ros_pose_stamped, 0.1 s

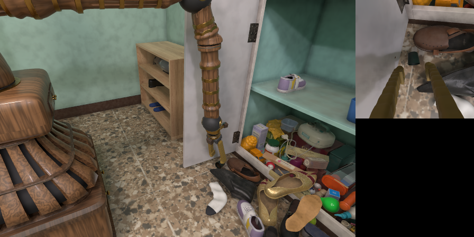R 938 -29 127, 34 17 -93, 30 -95 -7, 57. Camera 292 -782 923, 39 78 -48, 89 -45 0
pose: {position: {x: 0.9379, y: -0.0290, z: 0.1270}, orientation: {x: -0.971, y: -0.141, z: -0.183, w: 0.061}}
gripper: {position: 0.0569}

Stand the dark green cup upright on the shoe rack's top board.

pose: {position: {x: 0.9419, y: -0.0258, z: 0.1136}, orientation: {x: -0.971, y: -0.141, z: -0.183, w: 0.061}}
